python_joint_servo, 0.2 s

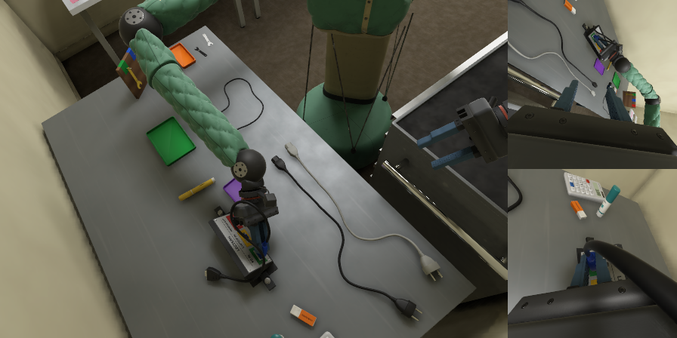R joints 89 34 -104 95 -143 38 -158, 962 -35 68, 74 36 -58, 67 -46 58, 13. L joints 101 73 -95 119 117 -42 33, 716 272 272, 37 -73 -58, -22 -67 71, 52. Torso joints 583. Camera 1122 139 885, -39 -29 -87, -35 93 -16
right.servo_j([1.561, 0.597, -1.821, 1.657, -2.493, 0.656, -2.764])
right.gripper.move(0.013)
left.servo_j([1.755, 1.280, -1.653, 2.075, 2.035, -0.728, 0.582])
left.gripper.move(0.052)
torso.move(0.583)

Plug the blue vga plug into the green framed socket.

right.servo_j([1.565, 0.596, -1.822, 1.658, -2.484, 0.664, -2.766])
right.gripper.move(0.000)
left.servo_j([1.756, 1.279, -1.652, 2.075, 2.034, -0.729, 0.584])
torso.move(0.582)
